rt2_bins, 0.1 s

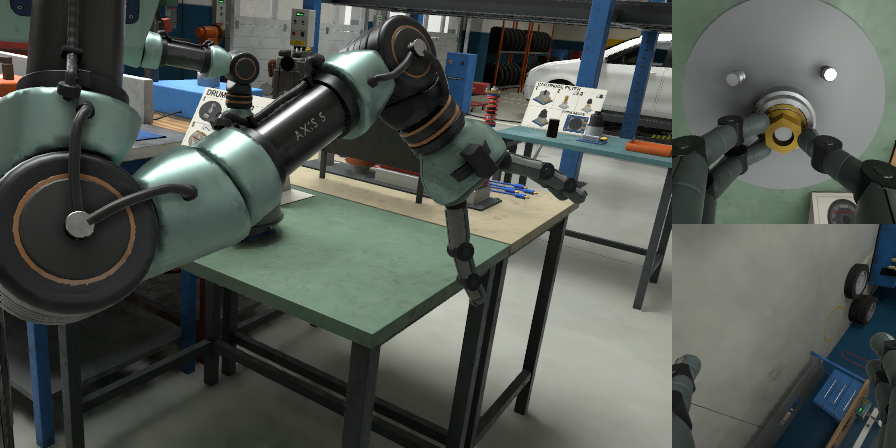R 460 -327 291, 69 -16 -71, 72 7 69, 126, tips 0 -75 145, 12 74 146, -12 74 147. L 397 557 145, 0 0 -100, -49 87 0, 20, tips 0 19 145, 12 -19 146, -12 -17 146. Base. Camera 26 -798 490, 40 86 -31, 91 -40 8

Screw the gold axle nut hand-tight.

0 128 128 128 128 128 128 0 128 128 128 128 128 128 128 128 128 128 128 128 128 128 86 245 128 128 128 128 128 128 128 128 128 128 128 128
